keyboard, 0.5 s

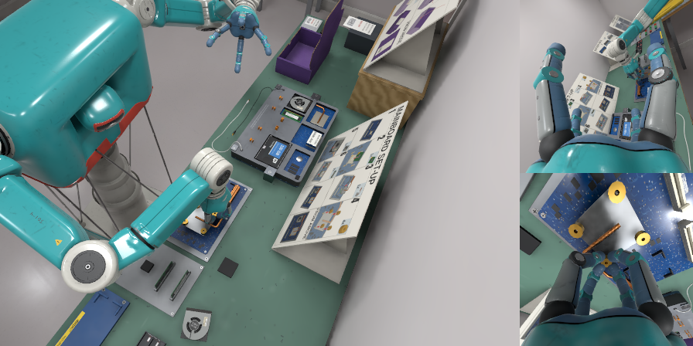R -55 828 406, 0 100 0, 35 0 94, 10, tips 0 -12 123, 12 0 123, 0 12 123, -11 0 122. L -8 551 727, -7 7 -100, -100 -5 7, 126, tips 0 73 123, 73 0 123, 0 -73 123, -73 0 123. Base. Camera 866, 6 84 54, 100 -8 0

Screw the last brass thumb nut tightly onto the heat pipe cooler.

R> a1 r5 q23 z13 thumb 0 -10 1 index 13 0 2 middle 0 14 3 ring -14 0 3
